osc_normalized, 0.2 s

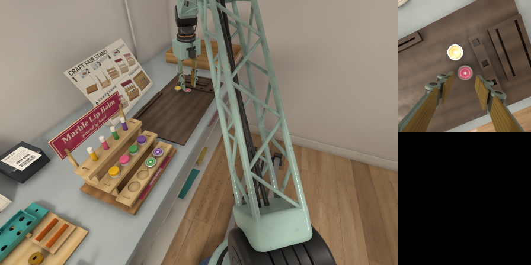R 858 -396 874, 0 0 -100, -6 -100 0, 55. Base. Head -38 44. Camera 45 160 1443, 57 -44 -70, -61 -79 0

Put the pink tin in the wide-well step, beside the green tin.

[0.003, -0.003, -0.086, 0.000, 0.000, 0.000, 0.38, 0.000, 0.000, 0.000, 0.000, 0.000]
